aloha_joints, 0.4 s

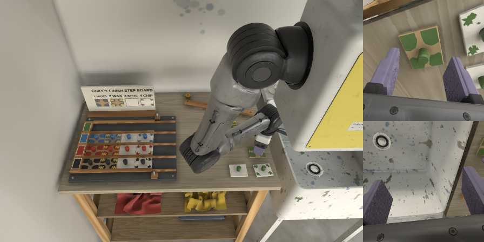R joints -18 23 -20 140 23 -109 22, 221 -185 1028, -2 13 -99, -24 96 13, 94. L joints 2 18 -57 105 11 -90 120, 242 49 874, 0 0 -100, -88 48 0, 60. Torso joints 581. Base. Camera -408 394 1743, 67 -2 -74, -2 -100 0
[0.027, 0.312, -1.000, 1.827, 0.192, -1.576, 2.096, 0.64, -0.315, 0.408, -0.353, 2.437, 0.401, -1.909, 0.384, 1.00, 0.581, 0.000, 0.000, 0.000]

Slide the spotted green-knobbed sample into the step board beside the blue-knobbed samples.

[0.026, 0.311, -0.999, 1.741, 0.193, -1.489, 2.079, 0.34, -0.315, 0.408, -0.353, 2.437, 0.401, -1.909, 0.384, 1.00, 0.581, 0.000, 0.000, 0.000]
